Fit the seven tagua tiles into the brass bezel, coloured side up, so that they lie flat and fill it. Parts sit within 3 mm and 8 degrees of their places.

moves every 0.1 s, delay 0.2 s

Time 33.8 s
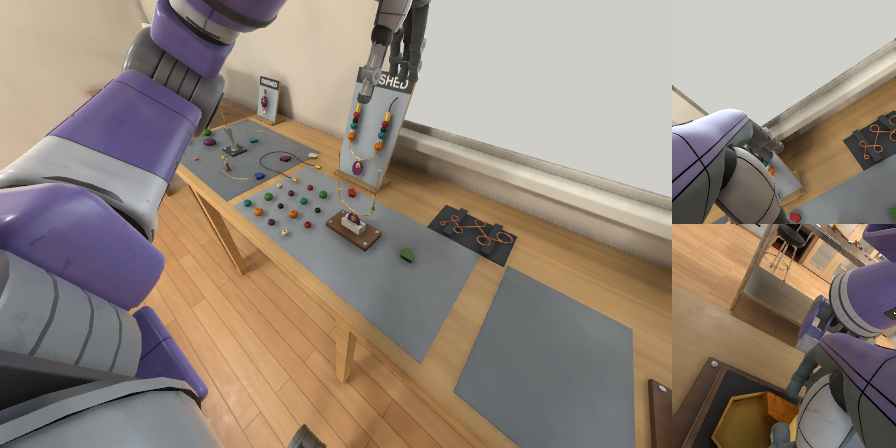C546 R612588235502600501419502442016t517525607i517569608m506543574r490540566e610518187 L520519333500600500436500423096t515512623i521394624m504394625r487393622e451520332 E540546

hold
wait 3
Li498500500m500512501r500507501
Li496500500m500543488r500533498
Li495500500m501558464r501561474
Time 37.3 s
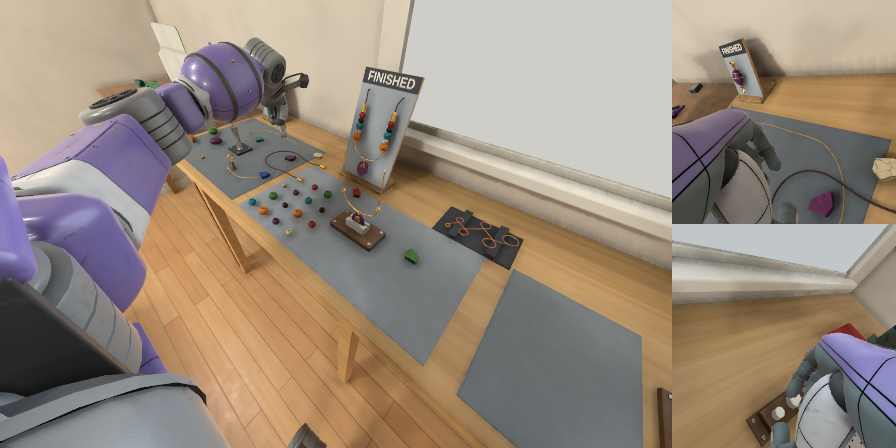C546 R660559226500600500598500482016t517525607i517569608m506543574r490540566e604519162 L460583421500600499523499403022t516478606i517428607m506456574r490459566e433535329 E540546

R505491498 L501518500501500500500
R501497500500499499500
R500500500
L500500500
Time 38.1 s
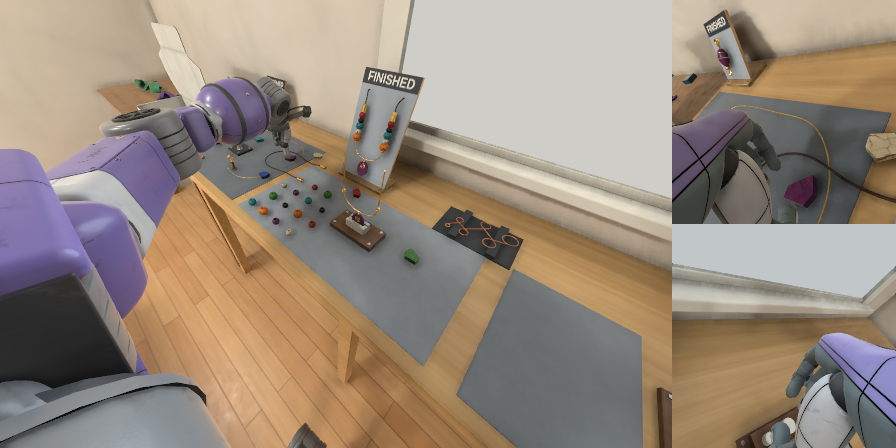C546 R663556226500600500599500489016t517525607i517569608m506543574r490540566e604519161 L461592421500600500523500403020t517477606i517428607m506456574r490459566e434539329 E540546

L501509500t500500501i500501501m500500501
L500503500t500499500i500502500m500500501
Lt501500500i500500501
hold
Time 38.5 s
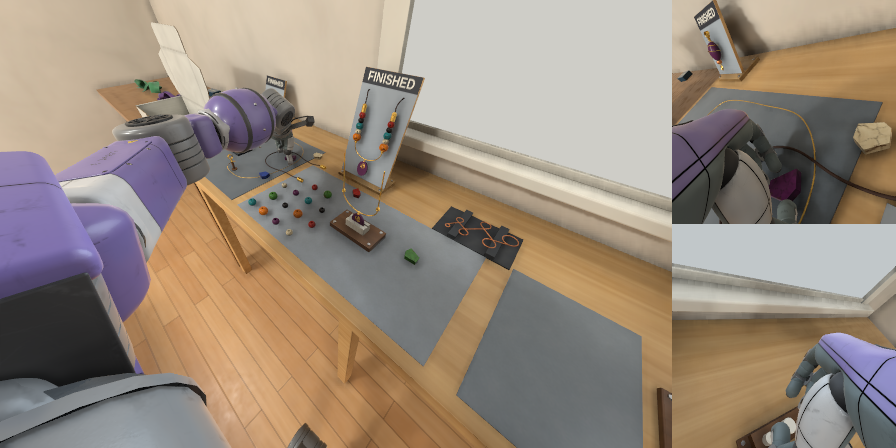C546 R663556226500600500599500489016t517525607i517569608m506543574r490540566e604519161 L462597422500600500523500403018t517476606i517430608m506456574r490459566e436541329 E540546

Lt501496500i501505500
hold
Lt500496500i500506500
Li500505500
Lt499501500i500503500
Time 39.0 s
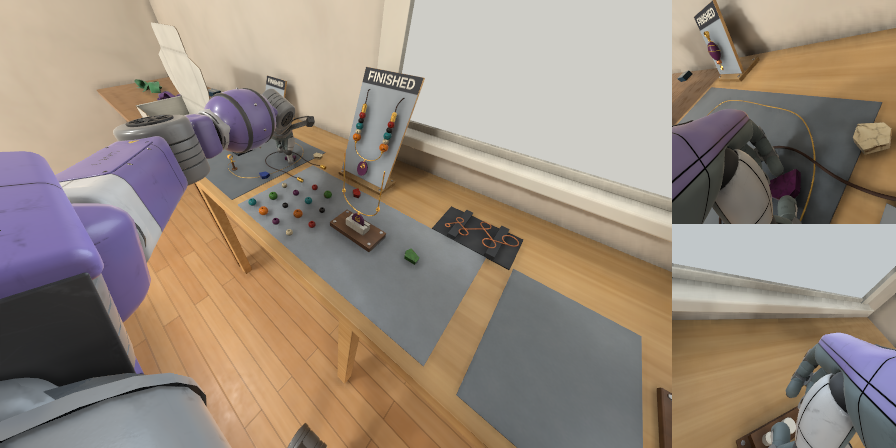C546 R663556226500600500599500489016t517525607i517569608m506543574r490540566e604519161 L462597422500600500523500403012t518472607i517435608m506456574r490459566e436541329 E540546

Lt500500499i501502498m500500499
Lt500497498i501504497m500500497r500500498
Lt501495498r500500497
Lt501494498i501506498m500500497r500500497
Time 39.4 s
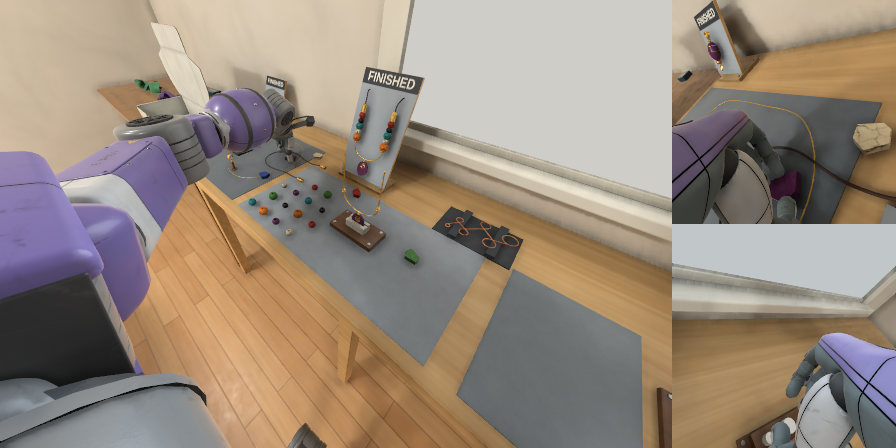C546 R663556226500600500599500489016t517525607i517569608m506543574r490540566e604519161 L462597422500600500523500403012t517473606i518436608m506456572r490459564e436541329 E540546

Lt500495498i501507498m500500497r500500497
Lm500500497r500500497
Li501508497m500500497
Lm500500497r500499497
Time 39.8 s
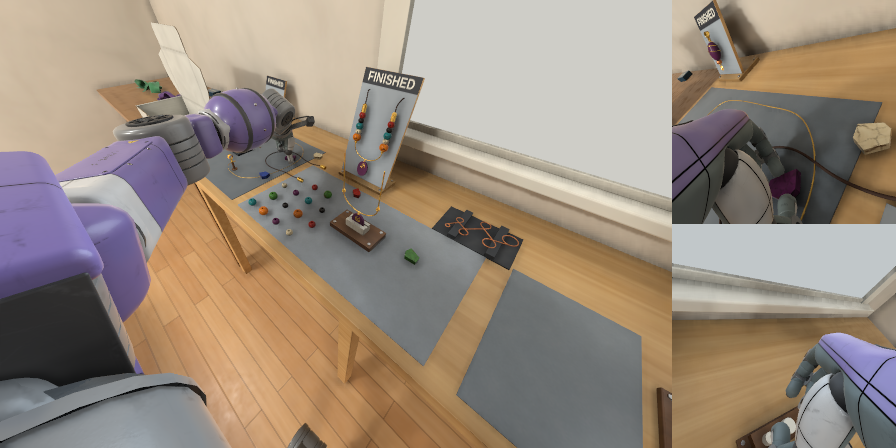C546 R663556226500600500599500489016t517525607i517569608m506543574r490540566e604519161 L462597422500600500523500403011t518472607i518436608m506456569r490459561e436541329 E540546

L500497500t500495497m500500497
L500489500m500500497r500499497
L501474497500502500500
L504458490500507500500m500499498r500499498
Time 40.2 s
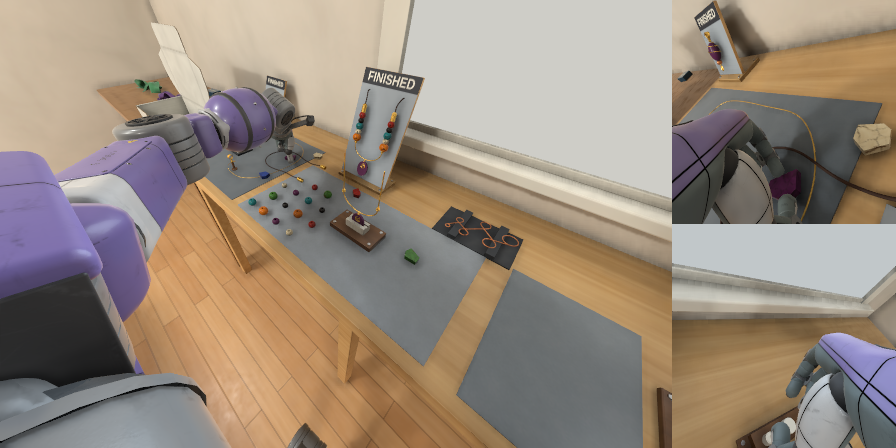C546 R663556226500600500599500489016t517525607i517569608m506543574r490540566e604519161 L462593422500600500523500403011t518472607i518436609m506456565r490458557e436540329 E540546

L508450479500514500500
L513454467500521500500
L517461457499527500500
L519472451499531500500
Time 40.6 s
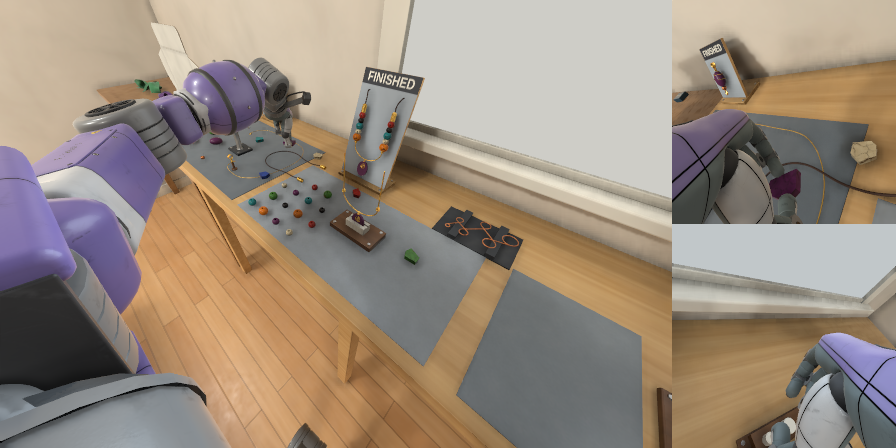C546 R663556226500600500599500489016t517525607i517569608m506543574r490540566e604519161 L466574411500600501499501400011t518472607i518436609m506455563r490457556e425534325 E540546

L522479447499535500500
L523487444499537500500
L522493445499536500500
L520498451499532499500
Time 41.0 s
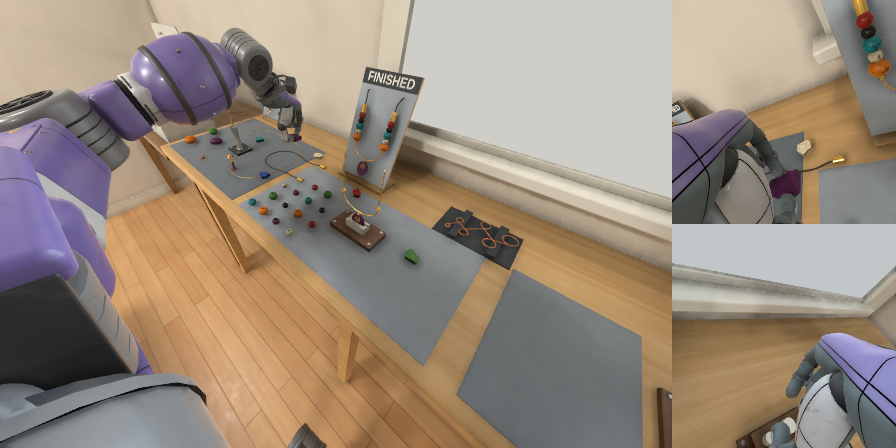C546 R663556226500600500599500489016t517525607i517569608m506543574r490540566e604519161 L475566388499600501451501413011t518472607i518436609m506455563r490457556e411530317 E540546

L515500463498524499500
L508501481498512499500
hold
L500501500499501500500
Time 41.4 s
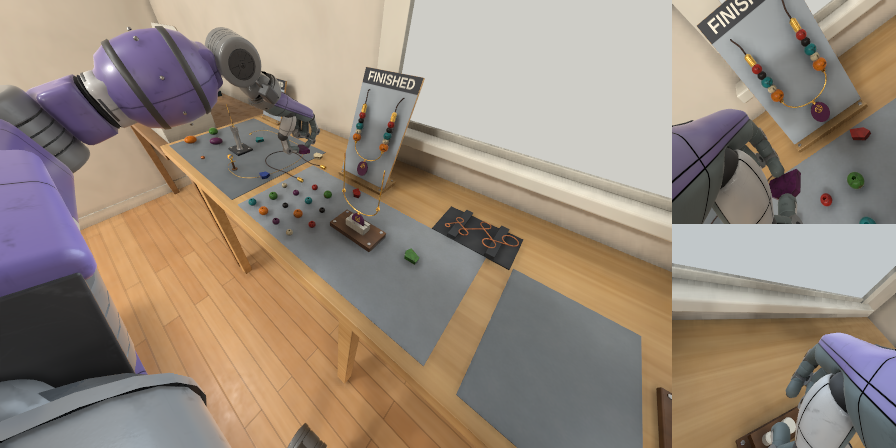C546 R663556226500600500599500489016t517525607i517569608m506543574r490540566e604519161 L480565376500600500429500430011t518472607i518436609m506455563r490457556e406529312 E540546

hold
hold
B500499497
B499497486
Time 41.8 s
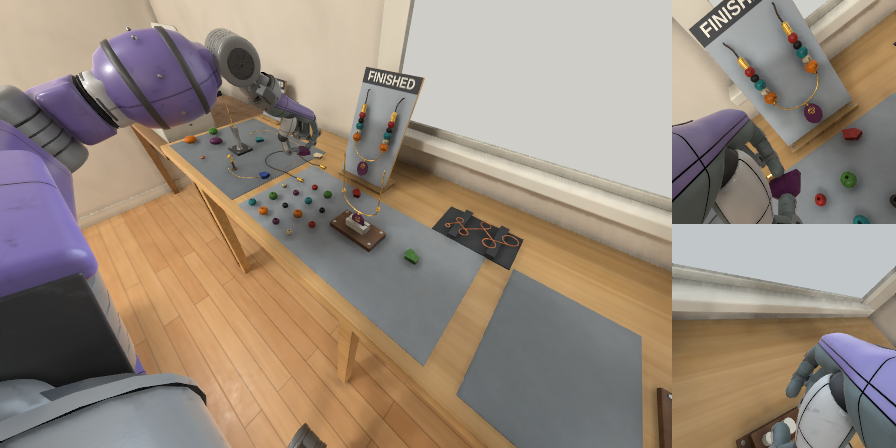C546 R663556226500600500599500489016t517525607i517569608m506543574r490540566e604519161 L480566376500600500428500431011t518472607i518436609m506455563r490457556e406529313 E540546

L501500500 B497494470
B496491455
B495489443
B494487435
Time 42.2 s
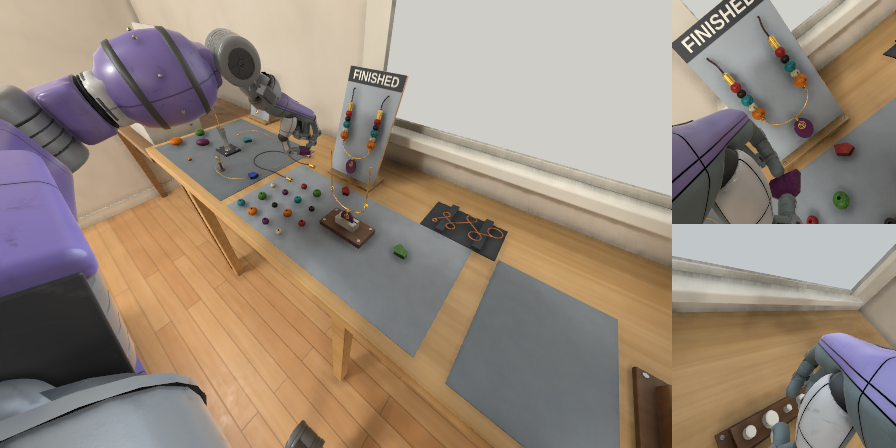C546 R663556226500600500599500489016t517525607i517569608m506543574r490540566e604519164 L480566376500600500428500431011t518472607i518436609m506455563r490457556e404529312 E540546

B493486431
B493486430
L500499499501500500500 B494487435
B495489445
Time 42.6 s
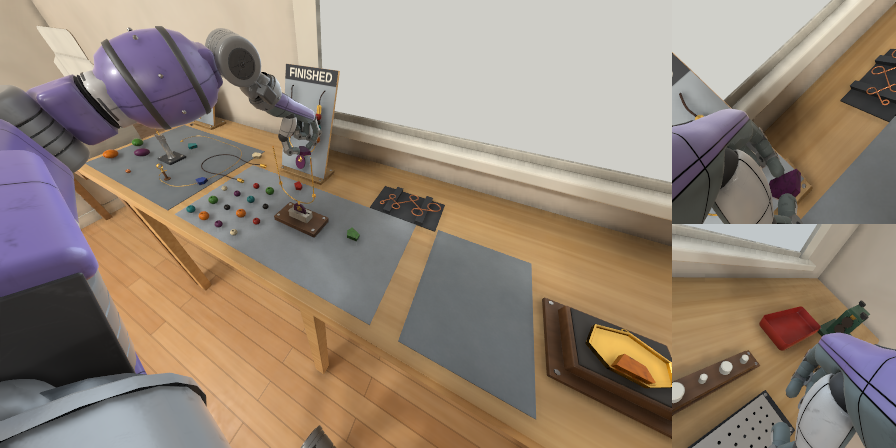C546 R663556226500600500599500489016t517525607i517569608m506543574r490540566e604519165 L480566376500600500428500430011t518472607i518436609m506455563r490457556e403529312 E540546

B496492459
B497495473
B499498488
B500498489
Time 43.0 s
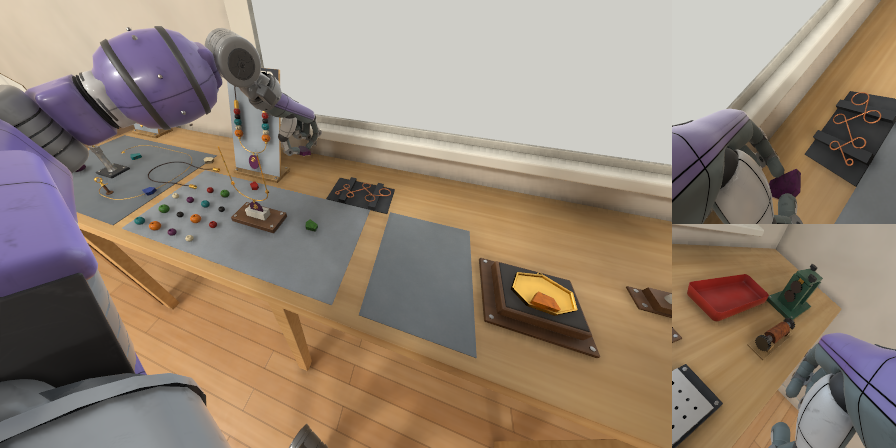C546 R663556226500600500599500489016t517525607i517569608m506543574r490540566e603519161 L480566376500600500428500430011t518472607i518436609m506455563r490457556e406529313 E540546

B500495477
B500490459
L502499498500500500500 B500487445
B500485435
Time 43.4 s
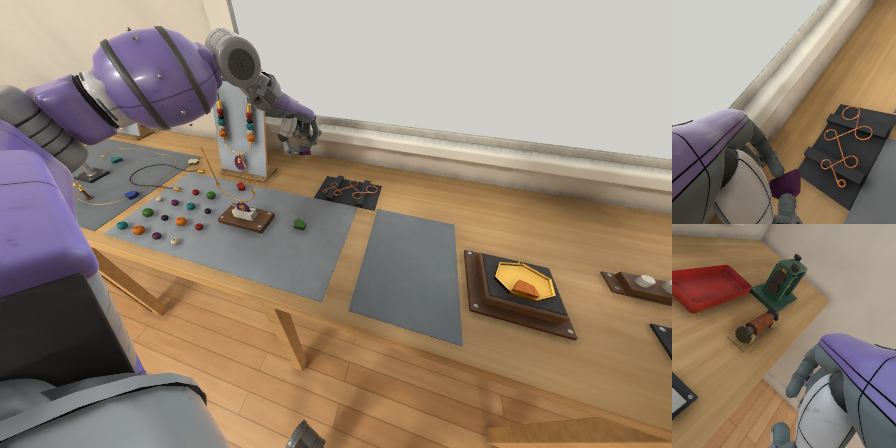C546 R663555226500600500599499489016t517525607i517569608m506543574r490540566e604519161 L480566376500600500428500431011t518472607i518436609m506455563r490457556e406529312 E540546

L500500500t499495498i502508496m500500499 B500484431
B499483429
B499485435
B500487443
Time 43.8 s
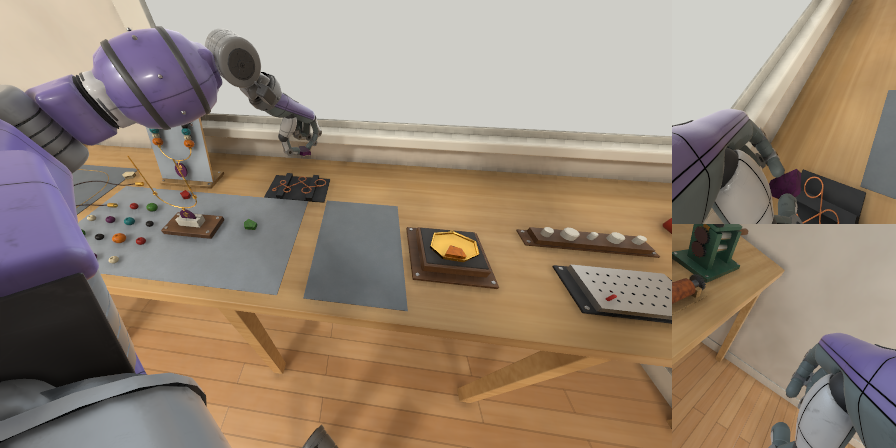C546 R663556226500600500599500489016t517525607i517569608m506543574r490540566e604519161 L480566376500600500428500430011t518472607i518436609m506455563r490457556e406529312 E540546

B500490454
B500493470
B500497487
hold
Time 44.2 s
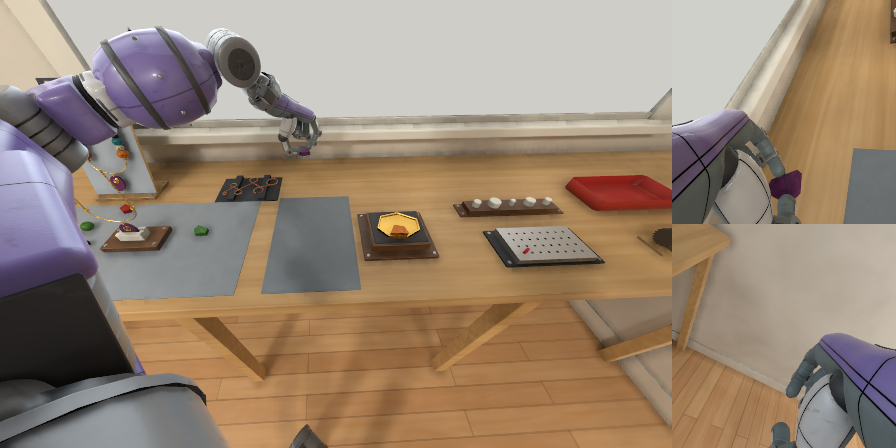C546 R663556226500600500599500489016t517525607i517569608m506543574r490540566e603519161 L480566376500600500428500430011t517472607i519436608m506455563r490457556e406529313 E540546

hold
hold
hold
hold
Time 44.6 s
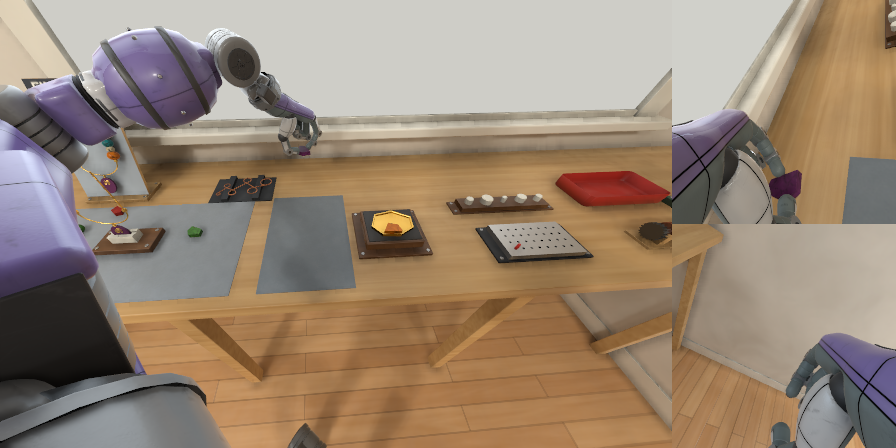C546 R663556226500600500599500489016t517525607i517569608m506543574r490540566e604519161 L480566376500600500428500430011t517472607i519436608m506455563r490457556e406529312 E540546

hold
hold
L517507489500513500500
L534514477500526500500
L546517469500534500500
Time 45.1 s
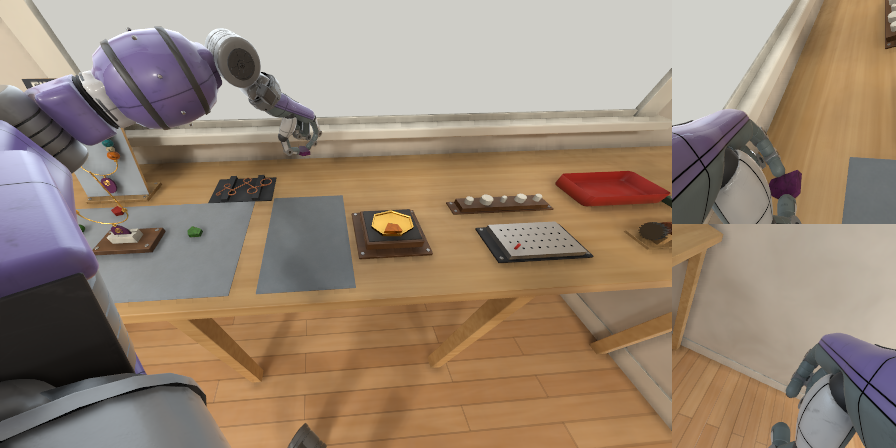C546 R663556226500600500599500489016t517525607i517569608m506543574r490540566e604519161 L483567374500600500423500436011t517472607i519436608m506455563r490457556e407529313 E540546

L551516465500538500500
L553515463500540500500
L554513462499542500500
L554510463499541500500e548514524
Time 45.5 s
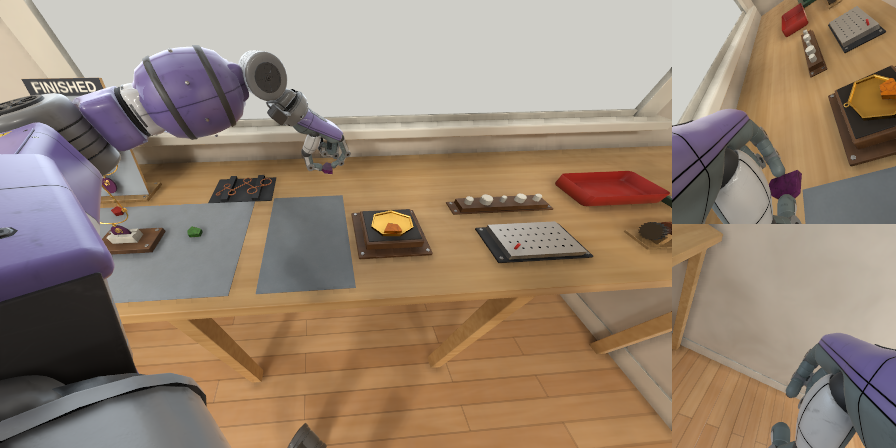C546 R663556226500600500599500489016t517525607i517569608m506543574r490540566e604519161 L504574360500600501401500485011t517472607i519436608m506455563r490457556e417535321 E540546

L555508463500542499500e554513522
L555507463500542499500e562513519
L551509465500539500500e564512514
L538515474500529500500
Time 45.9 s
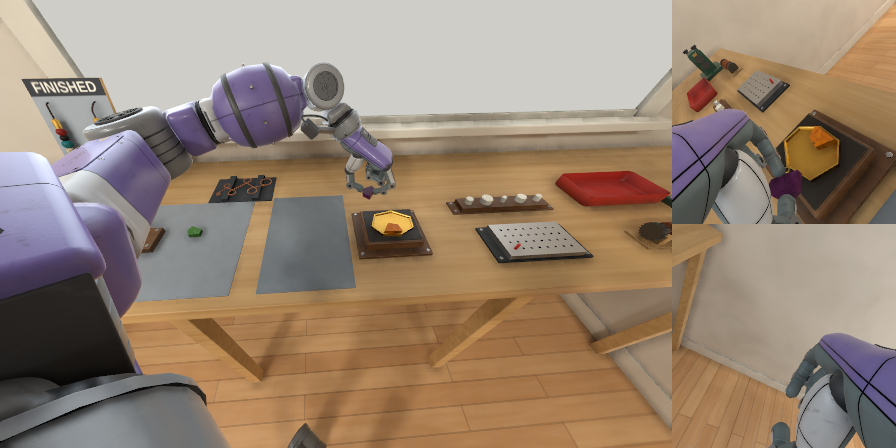C546 R663556226500600500599500489016t517525607i517569608m506543574r490540566e604519161 L524577345500600500408500539011t517472607i519436608m506455563r490457556e440541330 E540546

L524520483500519500500
L510514493
L503506497500502500500
L500501500
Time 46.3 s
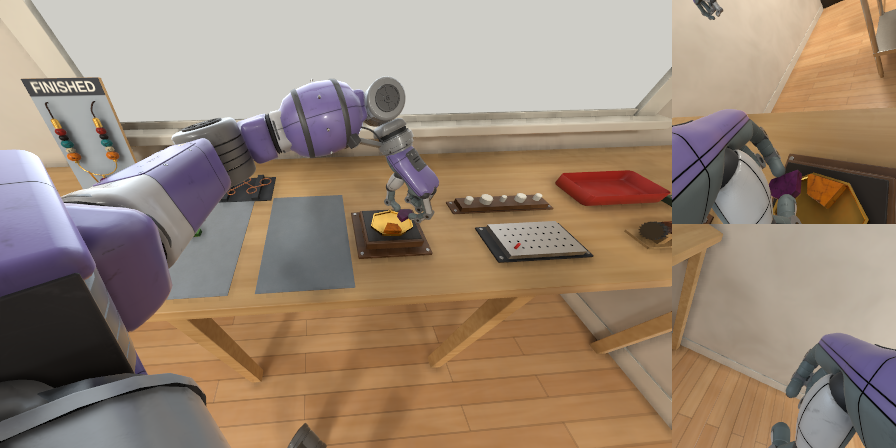C546 R663555226500600500599500489016t517525607i517569608m506543574r490540566e604519161 L539584335500600500429500570011t517472607i519436608m506455563r490457556e455545332 E540546

hold
Lt501495497i500508496
L500502501500497500500
L500503501500495501500
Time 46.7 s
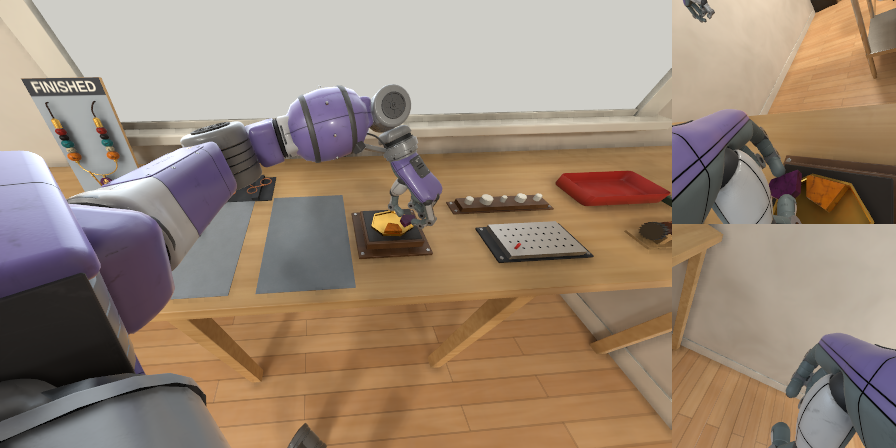C546 R663555226500600500599500489016t517525607i517569608m506543574r490540566e604519161 L539584335500600500429500570011t518472607i518436608m506455563r490457556e456545332 E540546

L500504500501496501500
L500504500
L500505500
L500504500
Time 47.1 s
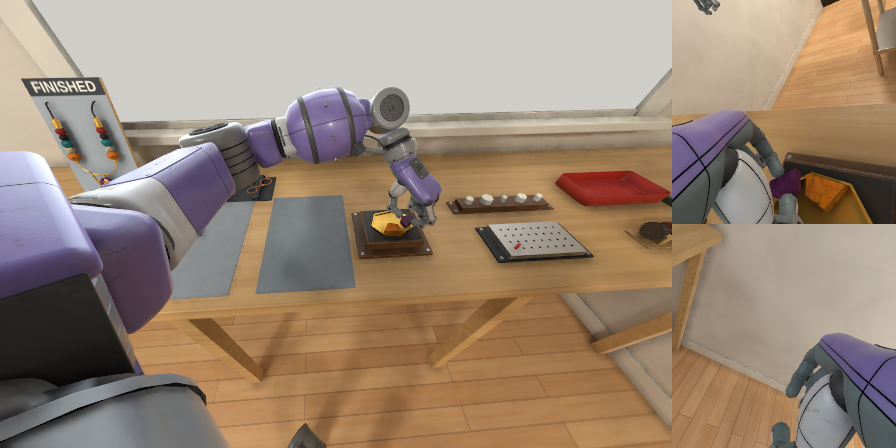C546 R663555226500600500599500489016t517525607i517569608m506543574r490540566e604519161 L539585335499600500426499567012t519472607i518436608m506455563r490457556e455545332 E540546

L499502500
L498501501
L498503501
L499505500
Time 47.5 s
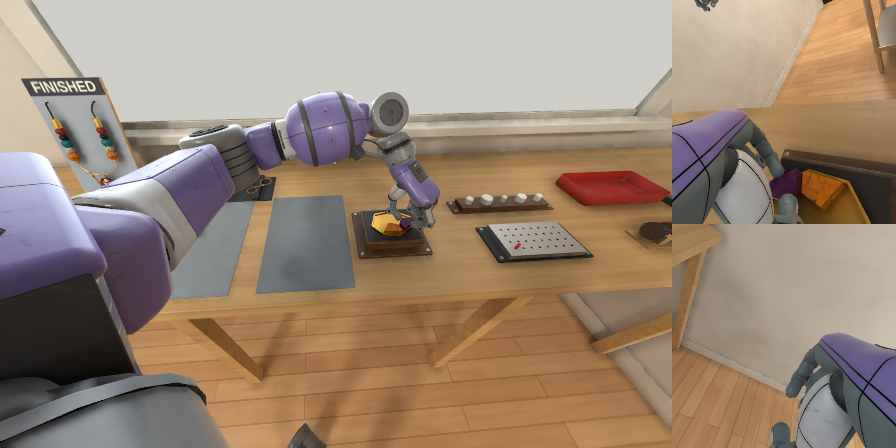C546 R663555226500600500599500489016t517525607i517569608m506543574r490540566e604519161 L538587336499600501425499567012t519472607i518436608m506455563r490457556e454546332 E540546

hold
L500501499t499495498i501506497
L501500499t500498499i501503499
Lt500501500i500499500
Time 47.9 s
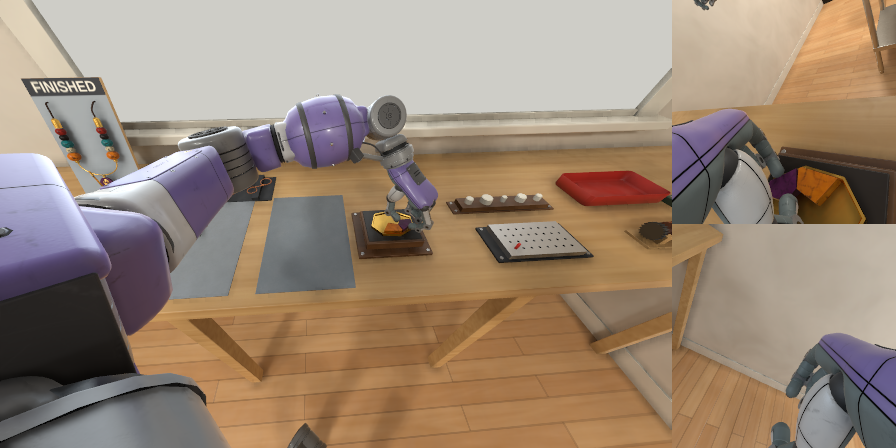C546 R663555226500600500599500489016t517525607i517569608m506543574r490540566e604519161 L538588336499600501425499567012t519472607i518436608m506455563r490457556e454546331 E540546

hold
Lt500502500i499498500
Lt500503500i499497500
Lt499504500i499495500m500500502r500501502
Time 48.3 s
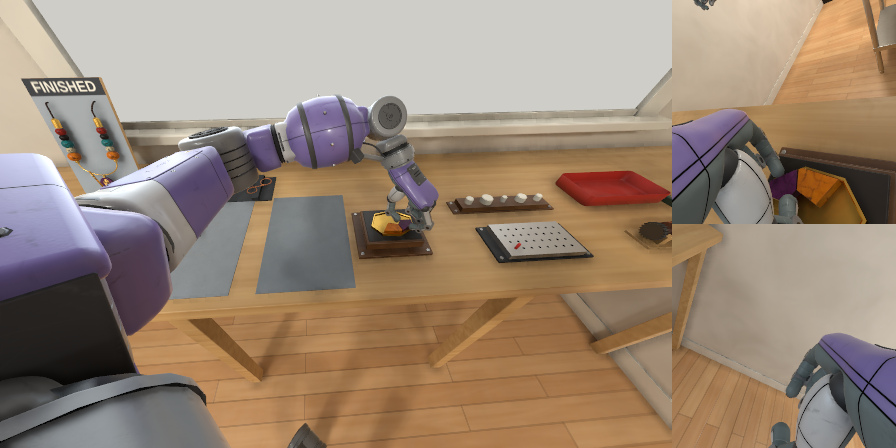C546 R663555226500600500599500489016t517525607i517569608m506543574r490540566e604519161 L538588335499600501425499567013t518473607i517435608m506455563r490457556e454546331 E540546

Lt499502500m500501506r500501505
Li500498499m500502507r500501505
Lt499500499m500501507r500501506
Lm500500505r500501505
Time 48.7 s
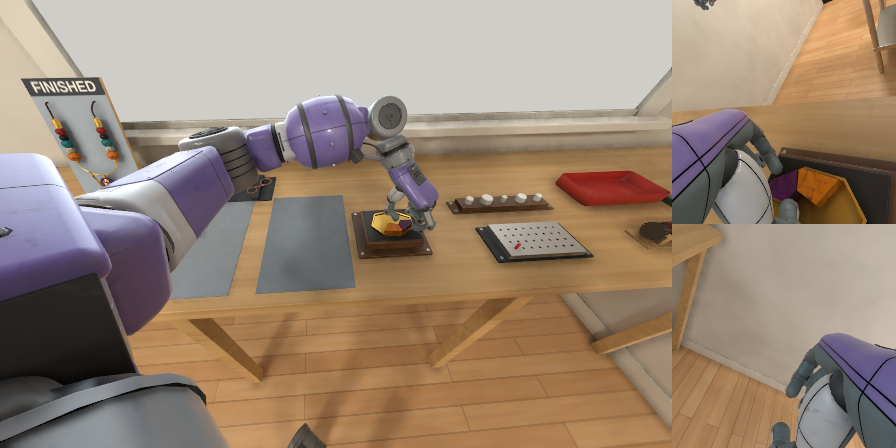C546 R663555226500600500599500489016t517525607i517569608m506543574r490540566e604519161 L538588335499600501425499567018t518476607i517430608m506457568r490459560e454546331 E540546

Lm500499504r500501504
hold
Lr500500501
hold
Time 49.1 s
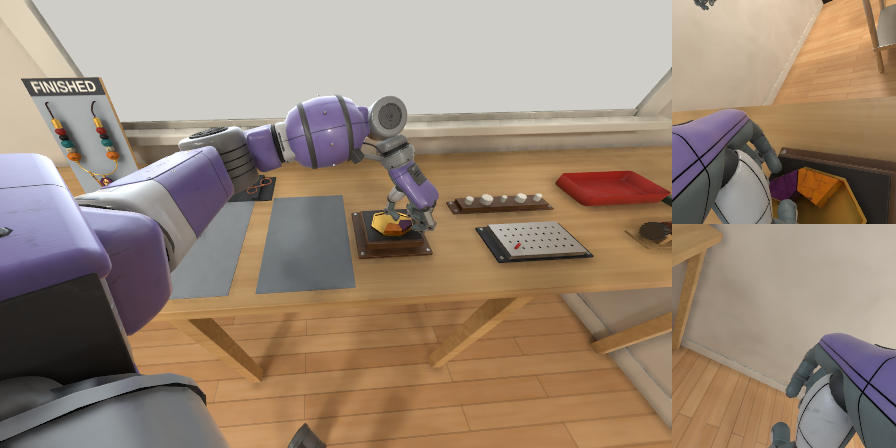C546 R663555226500600500599500489016t517525607i517569608m506543574r490540566e604519161 L538588335499600501425499567018t517476606i517430607m506456574r490460566e454546331 E540546

Lt500502500i500498500
L499493500t500503500i500496500
L499483500499499499500
L494465503499495499500
L485450507500489499500e482477502
L470452514500478500500e462475498
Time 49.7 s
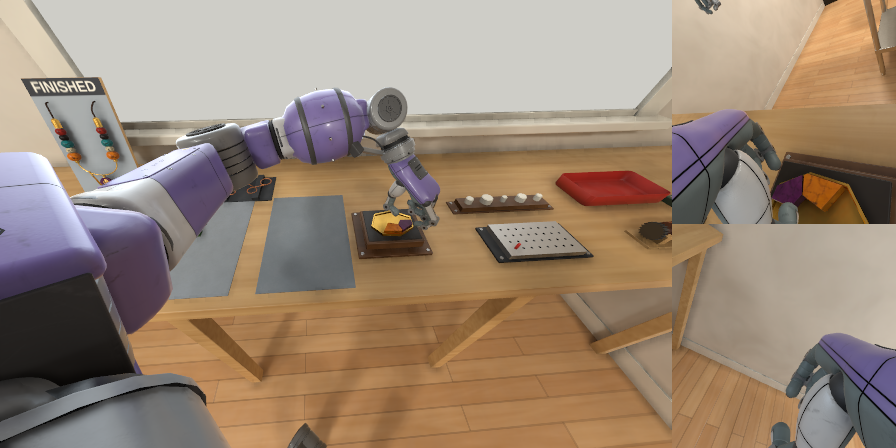C546 R663555226500600500599500489016t517525607i517569608m506543574r490540566e604519161 L537581336500600500424500564023t517479606i517427607m506456574r490460566e453544332 E540546

L455466521500467500500
L444484525500460500500
L441494526500457500500
L439499527499455500500
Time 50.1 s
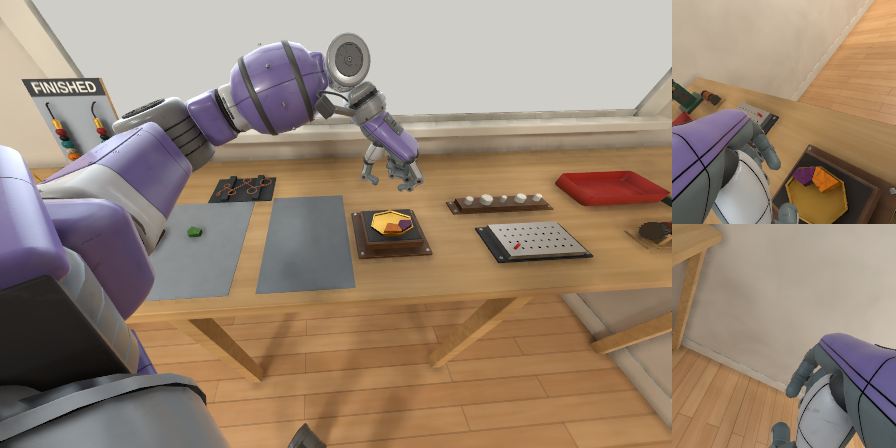C546 R663556226500600500599500489016t517525607i517569608m506543574r490540566e604519161 L517566345500600500402500518023t517479606i517426607m506456574r490460566e431536328 E540546

L440500527499456500500
L444500526500459500500
L450500523500463500500
L468500515500475500500
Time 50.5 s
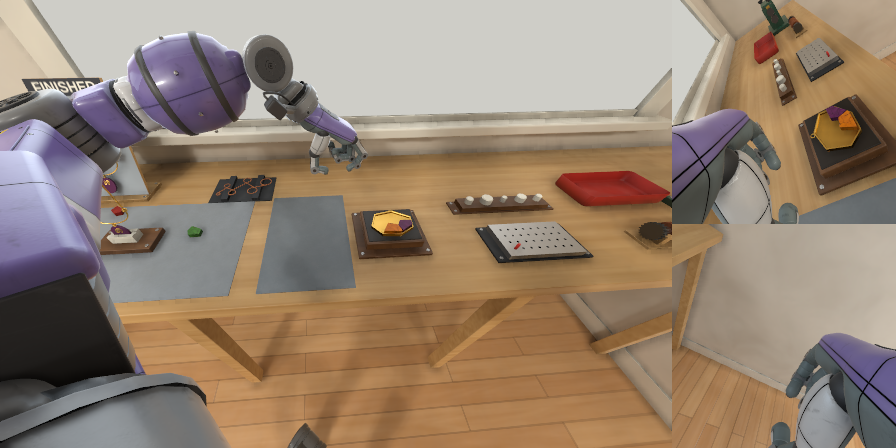C546 R663556226500600500599500489016t517525607i517569608m506543574r490540566e604519161 L493566356500600500410500457023t517479606i517426607m506456574r490460566e408530314 E540546

L488500506
L499500501
hold
hold
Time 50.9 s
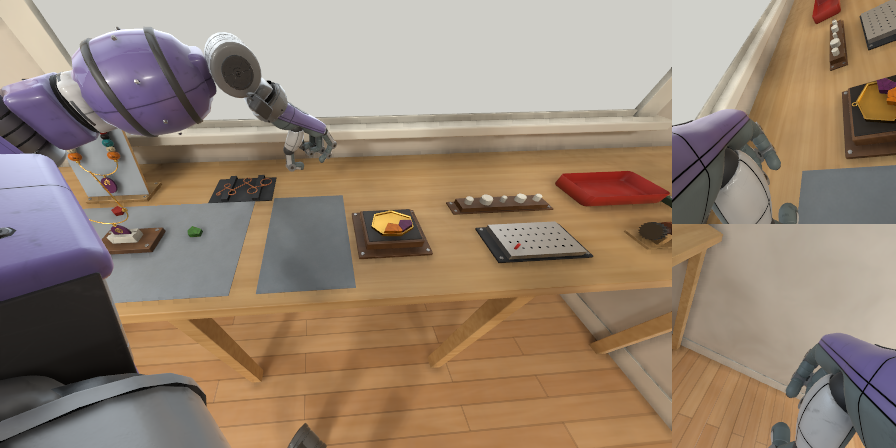C546 R663556226500600500599500489016t517525607i517569608m506543574r490540566e604519161 L487566359500600500417500444023t517479606i517426607m506456574r490460566e402527309 E540546

L500500500 B499501500
B497504501
B493508502
B490511502
B487515503
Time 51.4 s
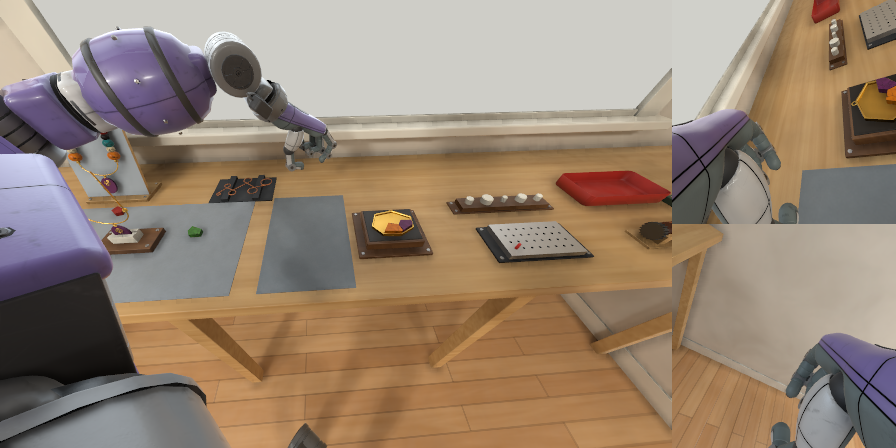C546 R662556226500600500599500489016t517525607i517569608m506543574r490540566e603519161 L487566359500600500417500444023t517479606i517426607m506456574r490460566e401527309 E540546

B485518504
B482521504
B480524504
B477526505
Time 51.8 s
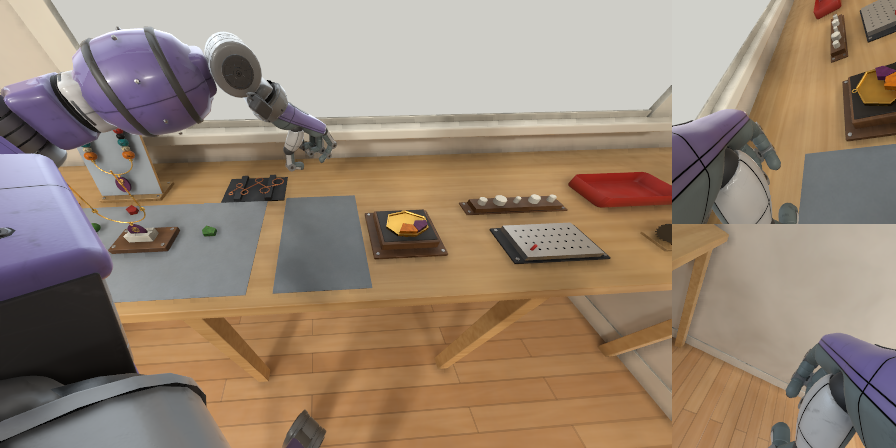C546 R663556226500600500599500489016t517525607i517569608m506543574r490540566e602519161 L487566359500600500417500444023t517479606i517426607m506456574r490460566e401527309 E540546

B475528506
B473532507
B471534507
B470535507
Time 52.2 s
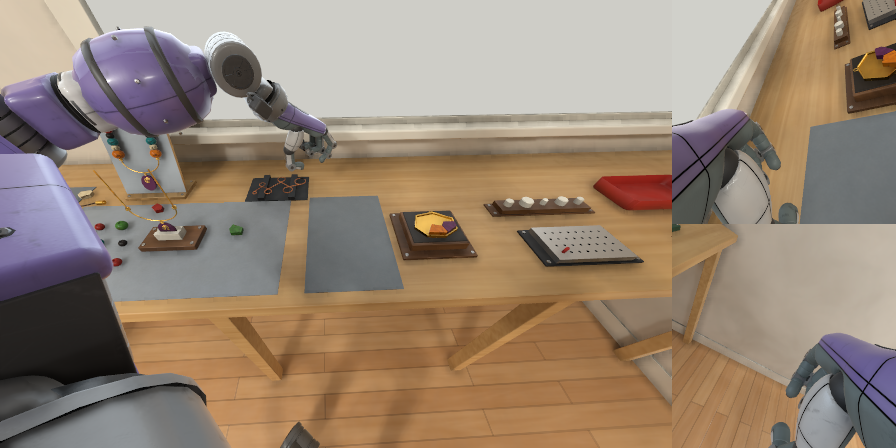C546 R663556226500600500599500489016t517525607i517569608m506543574r490540566e601519162 L487566359500600500417500444023t517479606i517426607m506456574r490460566e400527309 E540546

B469536507
B468537508
B467539508
B466540508
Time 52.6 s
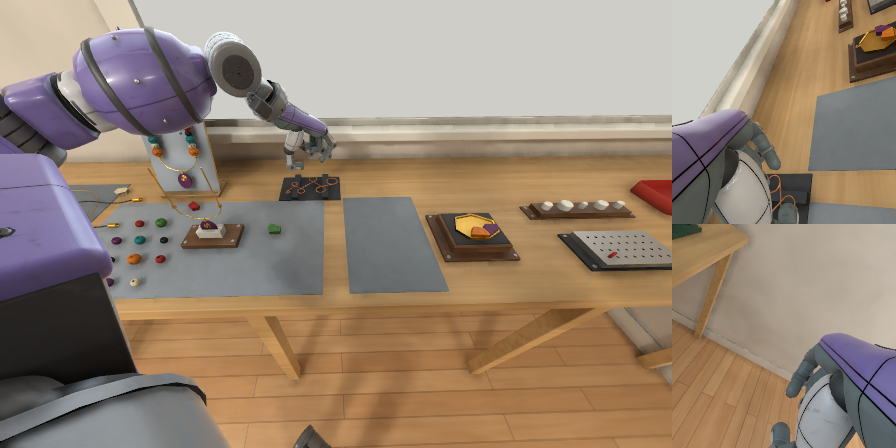C546 R663556226500600500599500489016t517525607i517569608m506543574r490540566e603519161 L487566359500600500417500444023t517479606i517426607m506456574r490460566e402527309 E540546

B466540508
B466539508
B466539508
B467538508
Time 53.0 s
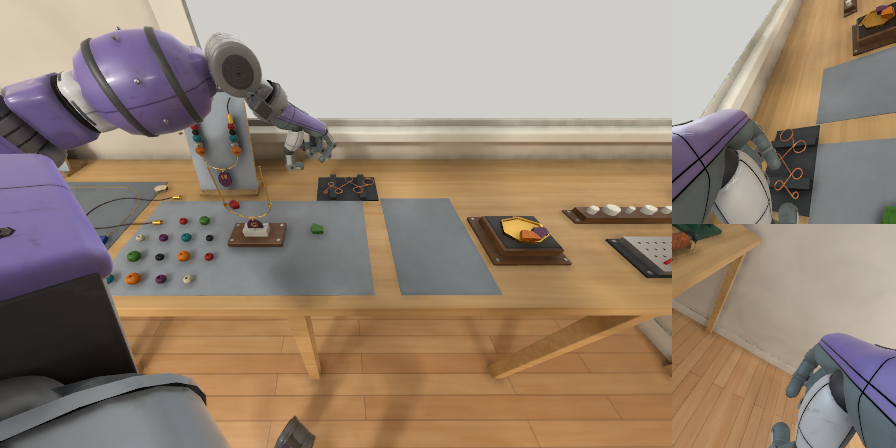C546 R663555226500600500599500489016t517525607i517569608m506543574r490540566e601519161 L487566359500600500417500444023t517479606i517426607m506456574r490460566e400527309 E540546

B467538507
B469536507
B470534507
B472532507
